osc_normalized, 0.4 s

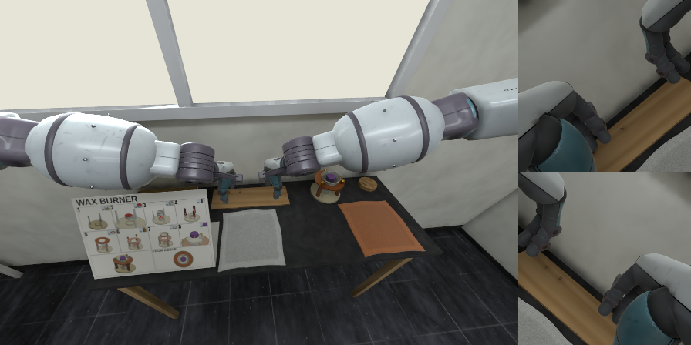R 597 -98 213, -1 0 -100, 98 17 -1, 50, tips 21 23 153, 30 93 155, 6 93 155. L 594 71 214, 0 0 -100, -99 17 0, 50, tips 21 -23 153, 30 -93 155, 6 -93 155. Base. Head -5 42. Camera 160 -8 691, 74 -6 -67, -9 -100 0

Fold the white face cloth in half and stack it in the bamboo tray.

[-0.276, -0.039, -0.106, 0.005, -0.020, -0.009, 0.16, 0.000, 0.000, 0.000, 0.000, 0.000, 0.000, 0.000, 0.000, 0.000, -0.271, -0.046, -0.103, 0.000, -0.021, 0.015, 0.16, 0.000, 0.000, 0.000, 0.000, 0.000, 0.000, 0.000, 0.000, 0.000, 0.000, 0.000, 0.000, 0.000, 0.000]
